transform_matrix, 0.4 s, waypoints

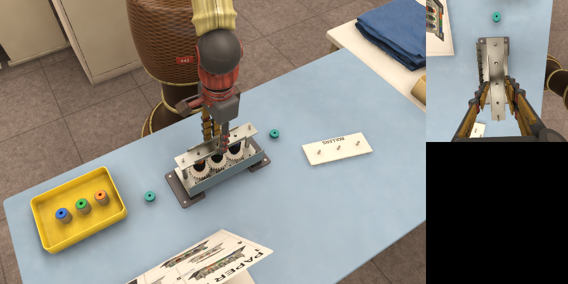R 629 60 132, 0 0 -100, -92 -40 0, 39. Base. Camera 1100 -4 817, -56 6 -82, 12 99 0
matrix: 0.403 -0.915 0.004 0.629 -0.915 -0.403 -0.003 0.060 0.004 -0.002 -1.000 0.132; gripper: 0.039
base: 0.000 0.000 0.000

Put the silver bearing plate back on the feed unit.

matrix: 0.403 -0.915 0.003 0.629 -0.915 -0.403 -0.004 0.060 0.005 -0.001 -1.000 0.130; gripper: 0.054
